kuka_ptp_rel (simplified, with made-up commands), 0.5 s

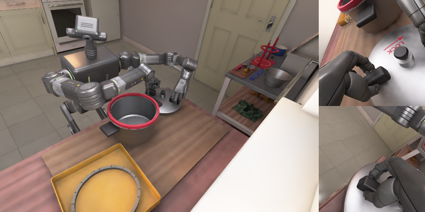R joints 114 -3 -88 89 118 -57 -22, 323 214 67, 0 0 -100, -36 93 0, 20, tips 16 29 124, 23 64 125, 9 64 125, -10 40 63, -21 40 56. L joints 93 66 -65 98 112 -80 -34, 483 278 66, -1 0 -100, -36 93 0, 20, tips 15 -30 124, 23 -65 125, 7 -65 125, -10 -40 64, -21 -39 57. Torso joints 186. Base. Camera 957 -430 720, -49 58 -65, 71 70 9

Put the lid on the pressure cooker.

R: PTP_REL {A1 12.46, A2 -2.88, A3 3.22, A4 -7.38, A5 12.55, A6 -4.51, A7 -1.33}
R: GRIP(5.4)
R: SET_index({index_x 0.7, index_y 0.5, index_z 1.0})
R: SET_ring({ring_x 0.1, ring_y 0.9, ring_z -4.5})
R: SET_little({little_x -0.8, little_y 1.0, little_z -3.6})
L: PTP_REL {A1 10.86, A2 -1.87, A3 3.19, A4 -4.74, A5 4.26, A6 -11.85, A7 4.33}
L: GRIP(5.5)
L: SET_thumb({thumb_x 0.1, thumb_y -1.2, thumb_z -0.2})
L: SET_index({index_x 0.0, index_y 1.3, index_z 0.5})
L: SET_middle({middle_x -0.2, middle_y -1.0, middle_z 0.7})
L: SET_ring({ring_x 0.1, ring_y 0.1, ring_z -4.4})
L: SET_little({little_x 0.0, little_y -0.5, little_z -2.9})
